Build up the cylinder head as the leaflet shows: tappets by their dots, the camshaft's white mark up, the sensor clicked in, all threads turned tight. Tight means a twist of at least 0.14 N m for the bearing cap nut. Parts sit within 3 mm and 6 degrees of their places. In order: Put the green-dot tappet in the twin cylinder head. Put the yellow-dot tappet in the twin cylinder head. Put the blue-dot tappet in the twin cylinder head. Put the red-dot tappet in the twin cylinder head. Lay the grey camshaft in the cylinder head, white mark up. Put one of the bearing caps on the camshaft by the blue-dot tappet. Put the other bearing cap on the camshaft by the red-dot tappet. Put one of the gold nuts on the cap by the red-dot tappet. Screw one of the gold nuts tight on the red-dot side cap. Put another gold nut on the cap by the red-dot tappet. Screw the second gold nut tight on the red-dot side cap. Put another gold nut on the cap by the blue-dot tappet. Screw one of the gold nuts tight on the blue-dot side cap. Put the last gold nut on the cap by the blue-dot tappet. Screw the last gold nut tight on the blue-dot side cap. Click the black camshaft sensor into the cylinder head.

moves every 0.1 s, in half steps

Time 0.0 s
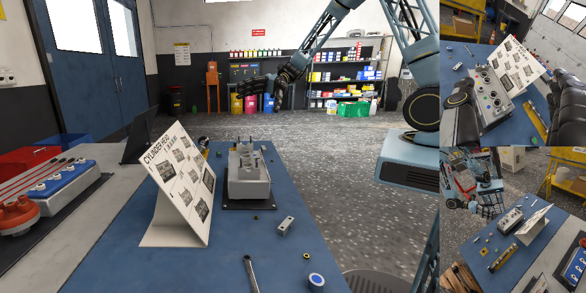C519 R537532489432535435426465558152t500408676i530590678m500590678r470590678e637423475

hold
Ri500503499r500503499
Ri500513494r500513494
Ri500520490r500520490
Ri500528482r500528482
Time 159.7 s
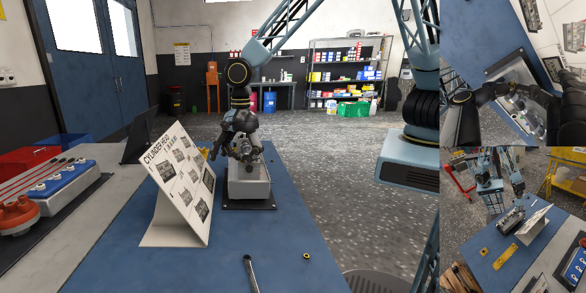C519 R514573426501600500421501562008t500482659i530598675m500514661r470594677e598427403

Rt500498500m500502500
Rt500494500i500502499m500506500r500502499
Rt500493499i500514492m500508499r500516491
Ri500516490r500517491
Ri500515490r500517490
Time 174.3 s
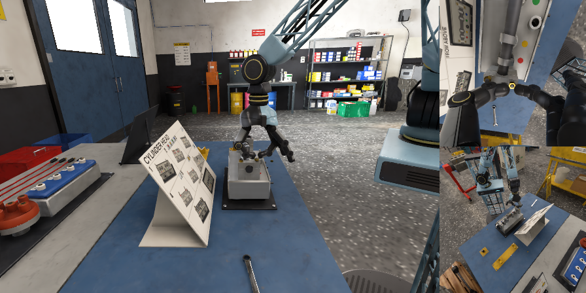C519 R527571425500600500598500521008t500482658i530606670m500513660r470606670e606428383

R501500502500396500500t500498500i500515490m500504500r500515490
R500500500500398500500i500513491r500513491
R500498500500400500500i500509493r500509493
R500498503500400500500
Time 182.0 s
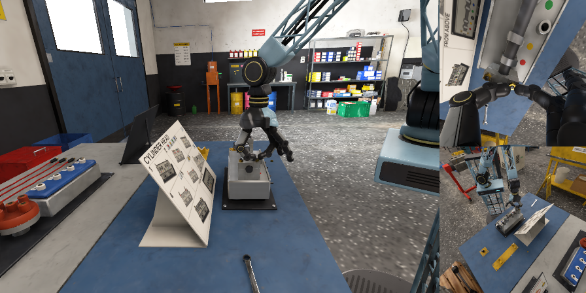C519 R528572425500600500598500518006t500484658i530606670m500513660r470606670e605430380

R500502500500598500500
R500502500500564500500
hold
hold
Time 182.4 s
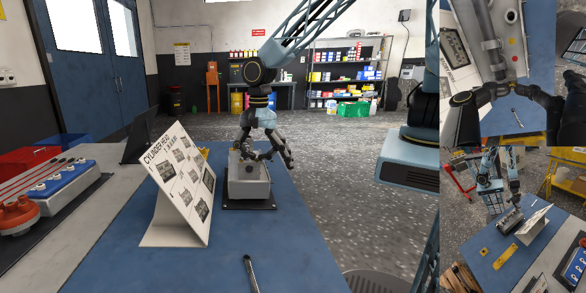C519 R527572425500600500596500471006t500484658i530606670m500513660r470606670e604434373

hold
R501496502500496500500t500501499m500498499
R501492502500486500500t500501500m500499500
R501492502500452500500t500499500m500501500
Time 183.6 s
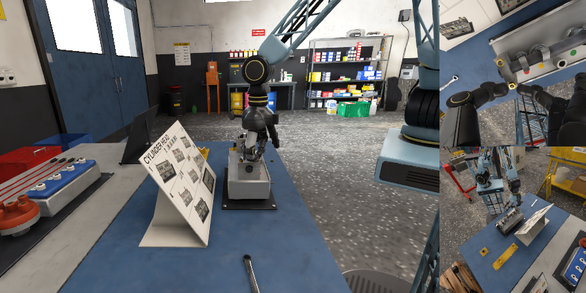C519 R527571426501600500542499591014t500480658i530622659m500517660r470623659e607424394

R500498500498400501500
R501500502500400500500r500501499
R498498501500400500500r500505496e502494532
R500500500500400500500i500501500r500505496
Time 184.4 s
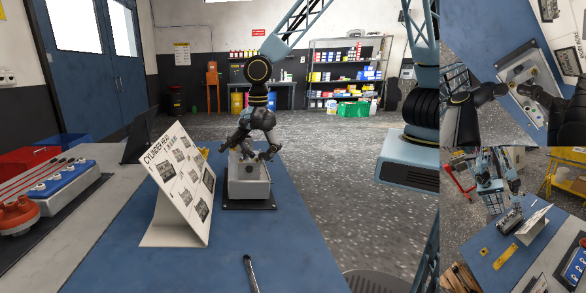C519 R527571425500600501416500554014t500480658i530625657m500517660r470622659e608421409

R500500500500402500500r500504496
R500500500500404500500
R500498500499404498500r500505496e502498524
R500500500499404498500r500505496
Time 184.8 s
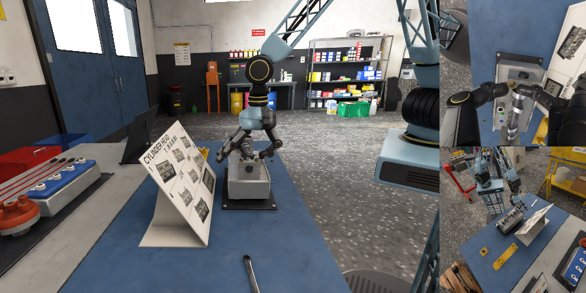C519 R527571425500600500401501487014t500480658i530625657m500517660r470622659e608420415

R499500498500404500500r500503497
R500500500500404500500
R502498499500404500500
R500500500500404500500r500503497
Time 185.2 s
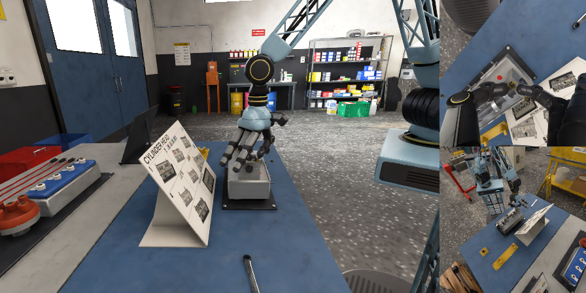C519 R527571425500600500431501427014t500480658i530625657m500517660r470622659e609420420

R500500500500404500500
R501500502500406500500
R502500499500406500500e500500523
R502500499499404498500
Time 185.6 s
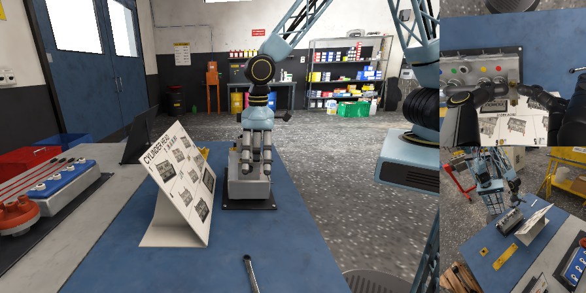C519 R527571425500600500493500400014t500480658i530625657m500517660r470622659e609420426

R502500499499404498500
R501500502500404500500
R501500502500404500500
R502500499500404500500e500502523
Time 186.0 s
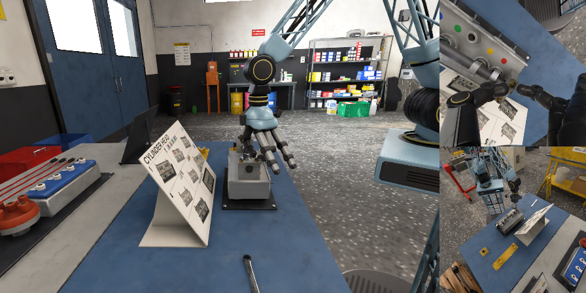C519 R527571425501600500558500418014t500480658i530625657m500517660r470622659e609420432

R500504500500402500500
R501508502498402501500
R501508502498430501500
R501504502500468500500
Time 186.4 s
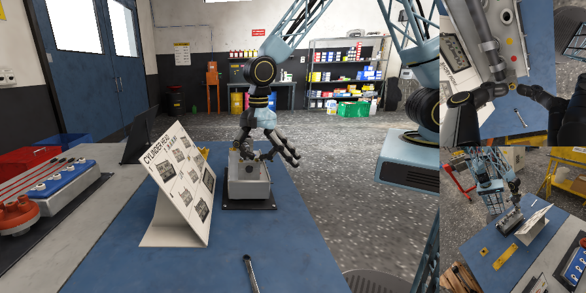C519 R527572425500600500595500469014t500480658i530625657m500517660r470622659e608421437

hold
hold
Rt500501500m500499500r500502498
Rt500504500m500496500
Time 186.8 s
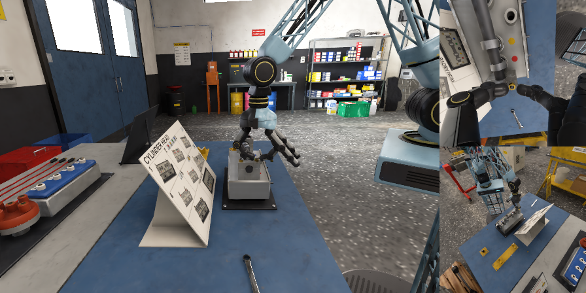C519 R527572425500600500596500472013t500480658i530625657m500517660r470622659e608421437

Rt500505500m500495500
Rm500495500r500503497
Rt500501500m500495500
R500500500m500498499
Rt500501498i500496503m500496497r500501499
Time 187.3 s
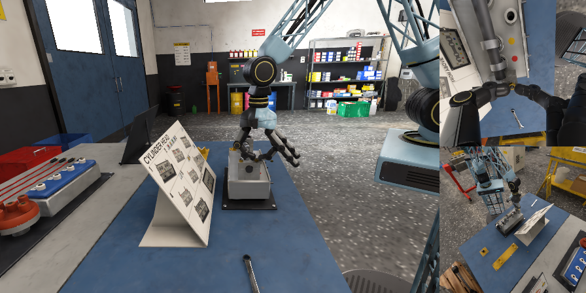C519 R527572425500600500596500472006t500483658i530625657m500513661r470621660e608421437

R500500500500526500500i500493506r500498502
R500500500500564500500t500503499i500493506m500496498r500496503
R499500498500590500500i500492506r500496503
R497500500500598500500i500492506r500496503e498498466
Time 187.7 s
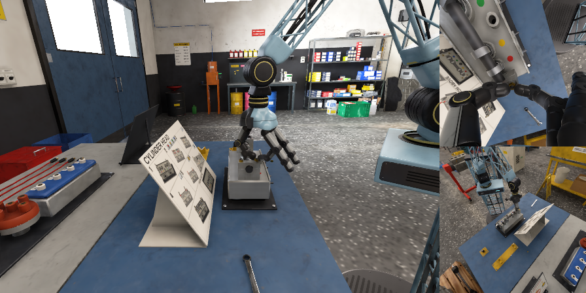C519 R527572425500600500579500439006t500483658i530617663m500513660r470617664e608421434

R498500501500598500500i500493505r500495504
R500500500500596500500i500493505r500495504
R500502500500596500500
R500502500500596500500r500500499
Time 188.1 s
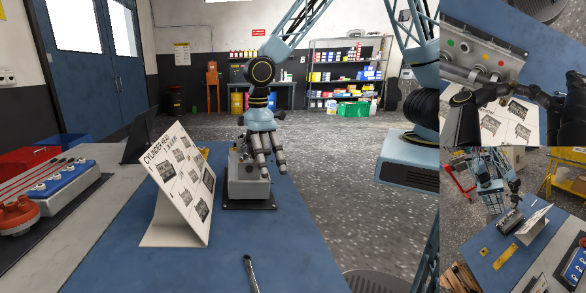C519 R527572425500600500522500402006t500484658i530609669m500513660r470612668e608420428

R500502500500596500500
R498502501500596500500e498500468
R500502500500598500500
R500502500500598500500
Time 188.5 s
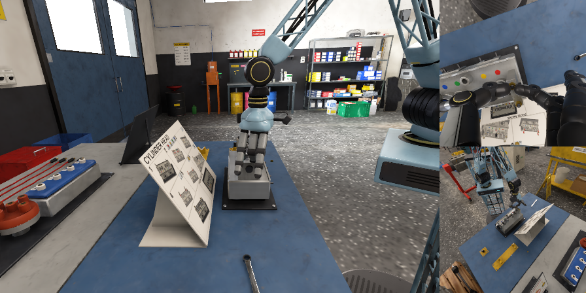C519 R527572425500600500454500411006t500484658i530608670m500513660r470608670e608420422

R500502500500596500500
R500502500500596500500
R501502502500596500500
R501502502500596500500e496502467
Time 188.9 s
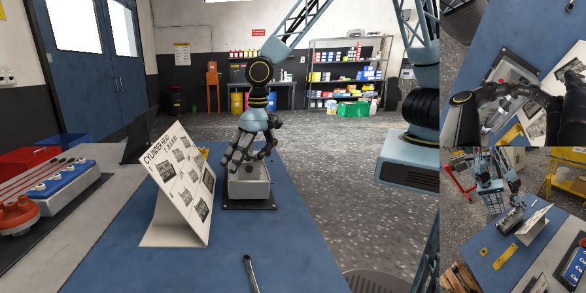C519 R527572425500600500408500461006t500484658i530608670m500513660r470608670e608421417

R501502502500596500500
R500502500500596500500
R500502500500598500500
R500502500500598500500
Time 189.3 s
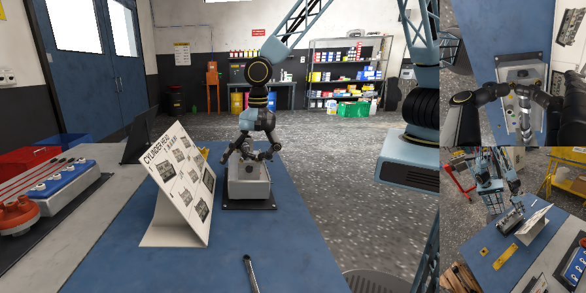C519 R527572425500600500404500528006t500484658i530608670m500513660r470608670e607421411

R500502500500600500500
R500502500500600500500e497506461
R500502500500600500500
R500502500500600500500
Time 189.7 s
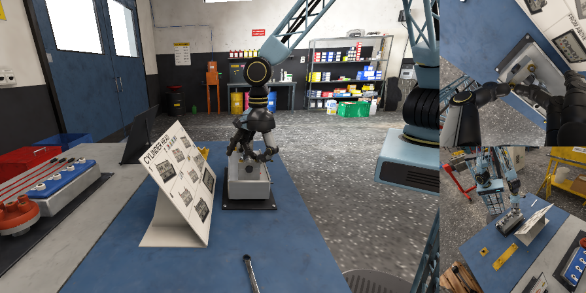C519 R527572426500600500446500584006t500484658i530608670m500513660r470608670e607422404

R500502500500600500500
R500502500500600500500
R500502500502600499500e495514453
R500502500502600499500
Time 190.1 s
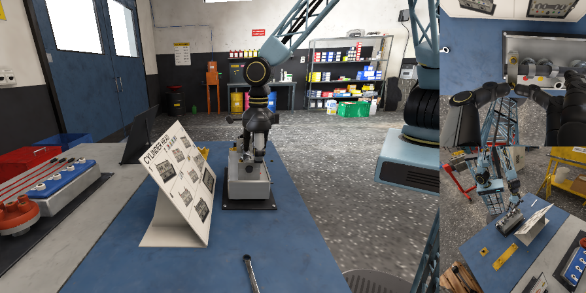C519 R527572426500600500515500599006t500484658i530608670m500512660r470608670e606424396

R502502499500602500500
R500502500500604500500
R500502500500604500500e492520445
R500502500500604500500
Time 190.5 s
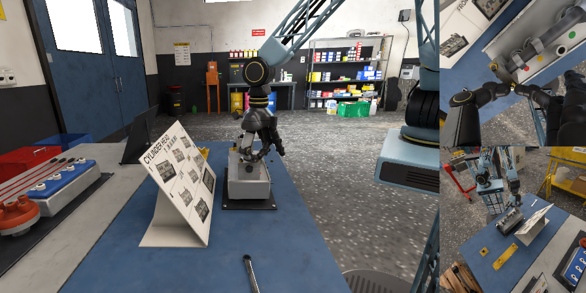C519 R528572425500600500577500564006t500484658i530608670m500513660r470608670e606427387

R500502500500604500500
R500502500499604498500
R500502500500604497500e488536435
R500502500502590499500
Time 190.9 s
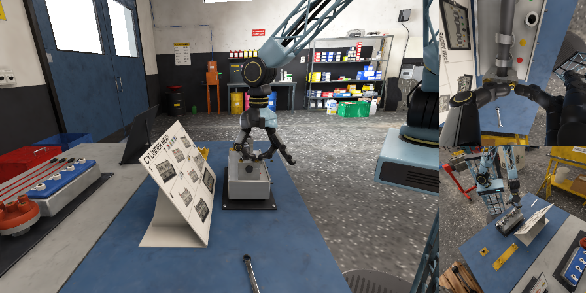C519 R527572425500600500600500494006t500484658i530608670m500513660r470608670e604432375

R500502500500552500500
hold
hold
R501496502502494499500t500502498m500497499r500505496
